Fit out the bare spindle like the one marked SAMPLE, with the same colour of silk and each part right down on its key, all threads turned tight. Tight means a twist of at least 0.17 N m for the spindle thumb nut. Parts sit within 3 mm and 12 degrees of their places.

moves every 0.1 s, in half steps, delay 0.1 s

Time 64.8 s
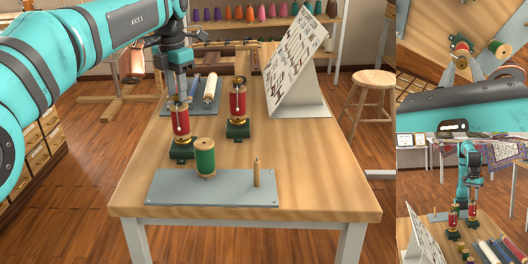C530 R478586445500600500572500430034

R501498498500488500500
hold
hold
R499496497500500500466
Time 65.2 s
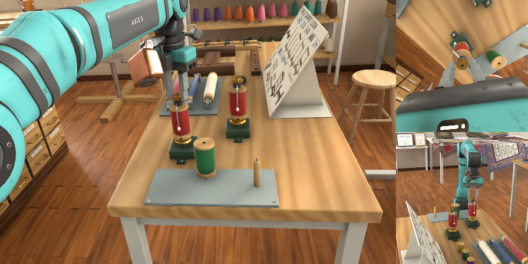C530 R478586445500600500584500446034

hold
hold
hold
R499496497500508500500
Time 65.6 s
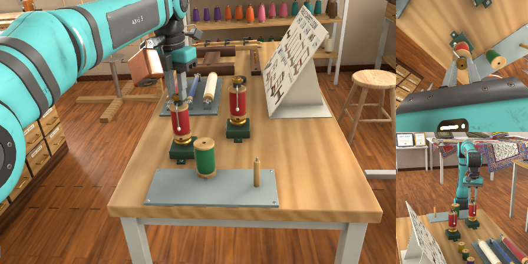C530 R479586445500600500584500446023

R499496497500546500500
R499496497500592500500
R499498497500624500500
R499498497500634500500
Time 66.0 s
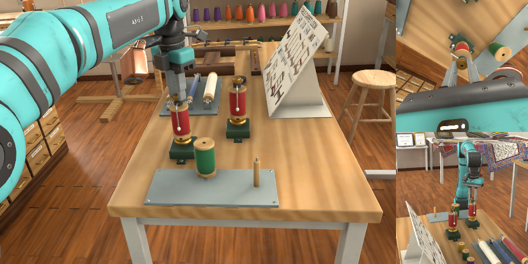C530 R479586445500600500561500421023

R499498497500634500500
R499496497500634500500
R499498497500636500500
R499498497500636500500
